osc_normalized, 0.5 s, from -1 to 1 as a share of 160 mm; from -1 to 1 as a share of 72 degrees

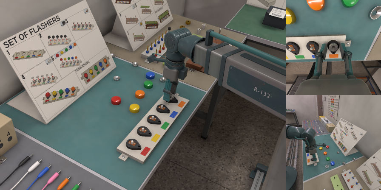R 542 -213 39, 0 0 -100, 0 -100 0, 40. Camera 213 649 771, 35 -69 -63, -86 -50 6

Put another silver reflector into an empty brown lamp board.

[0.033, -0.042, 0.100, 0.000, 0.000, 0.000, 0.17]
